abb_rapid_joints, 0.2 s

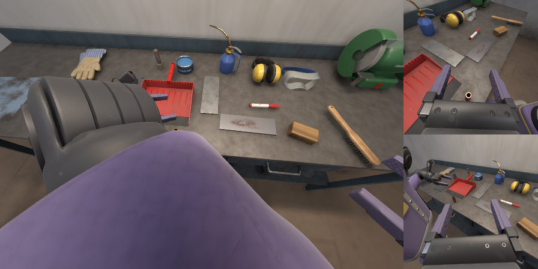R joints 10 30 14 134 -69 80 -36, 258 -82 326, 13 98 -12, 99 -13 2, 68. L joints -34 -9 78 132 104 -83 112, 146 304 192, 92 -23 -32, -25 -97 -4, 68. Torso joints 485. Camera 64 48 508, 29 35 -89, 77 -64 0
T_ROB_R: MoveAbsJ [9.7,29.9,14.1,134.2,-69.5,79.6,-36.0], vmax, fine, tool0;
T_ROB_R: g_MoveTo 68.0;
T_ROB_L: MoveAbsJ [-34.3,-8.9,78.1,132.4,103.7,-83.3,112.3], vmax, fine, tool0;
T_ROB_L: g_MoveTo 68.0;
Set_torso [484.9];

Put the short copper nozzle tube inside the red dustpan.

T_ROB_R: MoveAbsJ [9.8,29.9,14.1,134.1,-69.5,79.6,-36.0], vmax, fine, tool0;
T_ROB_L: MoveAbsJ [-36.7,-10.7,75.5,132.0,95.8,-83.0,111.7], vmax, fine, tool0;
